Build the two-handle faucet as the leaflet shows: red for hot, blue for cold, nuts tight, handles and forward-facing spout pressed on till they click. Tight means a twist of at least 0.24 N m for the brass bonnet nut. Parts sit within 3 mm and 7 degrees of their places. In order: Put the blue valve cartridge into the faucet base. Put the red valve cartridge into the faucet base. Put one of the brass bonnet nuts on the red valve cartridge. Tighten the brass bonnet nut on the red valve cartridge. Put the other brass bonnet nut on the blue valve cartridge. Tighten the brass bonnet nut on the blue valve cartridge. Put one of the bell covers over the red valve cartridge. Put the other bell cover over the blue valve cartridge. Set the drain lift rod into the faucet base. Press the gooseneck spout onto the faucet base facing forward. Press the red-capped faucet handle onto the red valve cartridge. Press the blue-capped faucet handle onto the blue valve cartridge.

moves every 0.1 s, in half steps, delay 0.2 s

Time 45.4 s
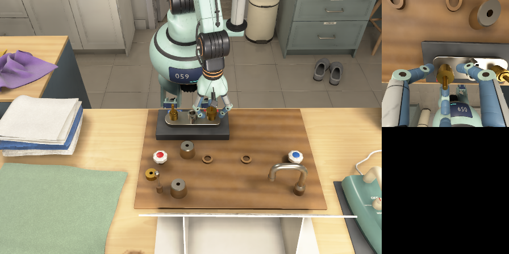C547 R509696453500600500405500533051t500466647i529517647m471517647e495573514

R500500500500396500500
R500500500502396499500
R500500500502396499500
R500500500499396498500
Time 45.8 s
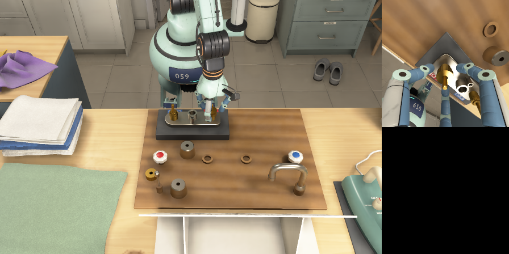C547 R509695453500600500410500456051t500466647i529517647m471517647e495573514

R500500500499396498500
R500500500502396499500
R500500500502398499500
R500500497502396499500
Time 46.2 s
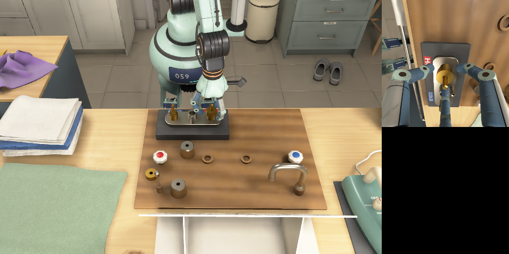C547 R509695453500600500468500405051t500466647i529517647m471517647e495573514

R500500500500396500500
R500500500499396498500
R500500500500396497500
R500500500502396499500
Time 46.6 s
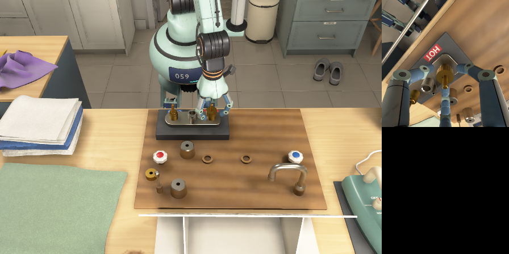C547 R509695453500600499544499410051t500466647i529517647m471517647e495573514

R500500500500394500500
R500500500500396500500
R500500500500396500500
R500500500502396499500
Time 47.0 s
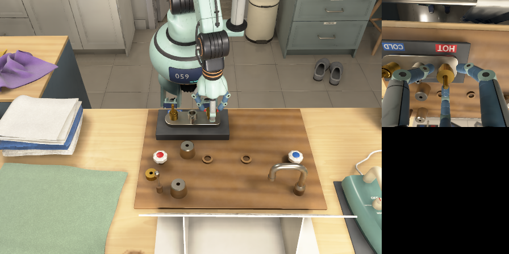C547 R509695453500600500597500477051t500466647i529517647m471517647e495573514

R500500500502396499500
R500500500499396498500
R500500500499396498500
R500500500500398500500
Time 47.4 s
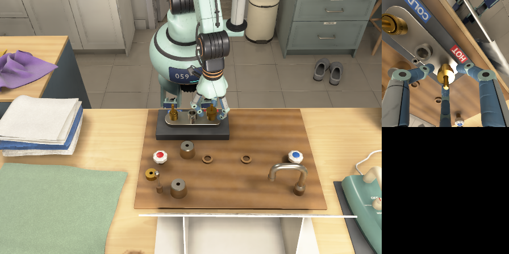C547 R509696453500600500589500545051t500466647i529517647m471517647e495573514

R500500500502396499500
R500500500502394499500
R500500500499394498500
R500500500499420498500
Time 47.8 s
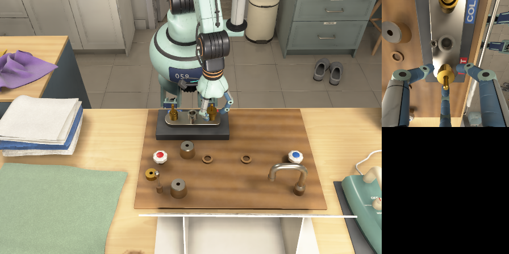C547 R509695453500600500532500595051t500466647i529517647m471517647e495573514

R500500500500462500500
hold
hold
R500500500500500500500t500506500i494497500m505497500
